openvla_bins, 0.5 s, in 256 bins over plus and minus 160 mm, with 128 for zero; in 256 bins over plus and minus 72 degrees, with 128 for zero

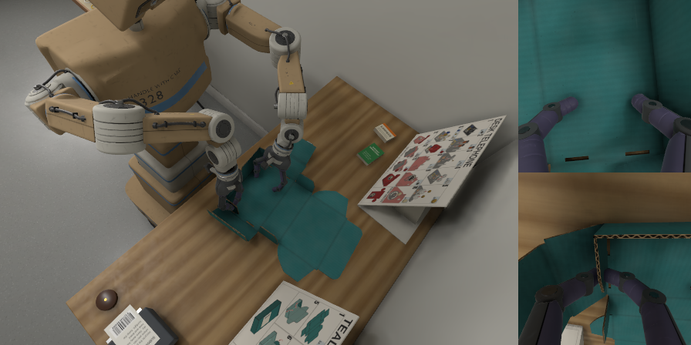R -80 99 909, 3 65 76, 64 -60 49, 0, tips 0 -8 145, 0 4 144. L 23 31 1003, -30 67 68, -77 -59 24, 61, tips 0 39 145, 0 -38 145. Base. Camera 1755, 8 -46 -88

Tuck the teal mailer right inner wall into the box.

133 133 132 128 128 128 0 128 128 128 128 128 128 128 128 128 128 128 128 148 128 128 128 128 128 128 128 128 128
